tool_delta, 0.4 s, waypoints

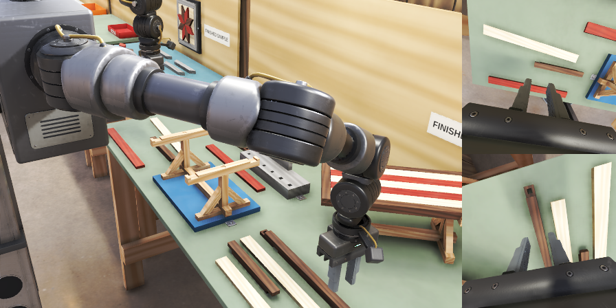R 228 638 688, 0 100 0, -88 0 -48, 34. L -259 508 1469, 1 100 0, 50 0 -87, 28. Base. Camera 714, 0 46 89, 100 -1 0

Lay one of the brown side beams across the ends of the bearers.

R454500538 L500500500500500500500 B500500500
